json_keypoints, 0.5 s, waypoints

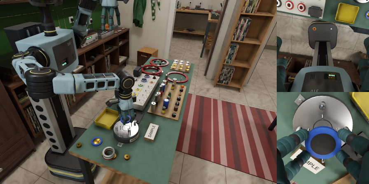R 541 -238 122, 0 0 -100, -58 82 0, 39, tips 19 -27 131, 19 28 131, -19 28 131, -19 -27 131. L 412 0 510, 0 0 -100, 0 -100 0, 112, tips 19 66 131, 19 -66 131, -19 -66 131, -19 66 131. Base. Camera 702 -811 680, -14 82 -56, 98 19 3
{"right": {"points": [541.4, -237.7, 241.9, 558.5, -261.6, 121.9, 524.4, -213.4, 121.9], "thumb": [18.8, -27.1, 130.7], "index": [18.6, 28.1, 130.7], "middle": [-18.6, 28.2, 130.7], "ring": [-18.6, -27.4, 130.6]}, "left": {"points": [411.7, -0.4, 630.1, 411.6, -66.0, 509.9, 411.7, 65.7, 510.3], "thumb": [18.6, 66.1, 131.0], "index": [18.6, -66.1, 131.0], "middle": [-18.6, -66.1, 131.0], "ring": [-18.6, 66.1, 131.0]}, "base": [0.0, 0.0, 0.000]}

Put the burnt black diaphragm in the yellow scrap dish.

{"right": {"points": [516.6, -222.7, 255.7, 536.1, -234.3, 135.8, 498.5, -211.0, 135.6], "thumb": [18.7, -22.5, 129.9], "index": [18.6, 21.2, 129.2], "middle": [-18.6, 20.5, 129.2], "ring": [-18.6, -20.2, 129.2]}, "left": {"points": [411.9, -0.6, 629.9, 412.0, -66.1, 509.7, 412.0, 65.6, 510.0]}}
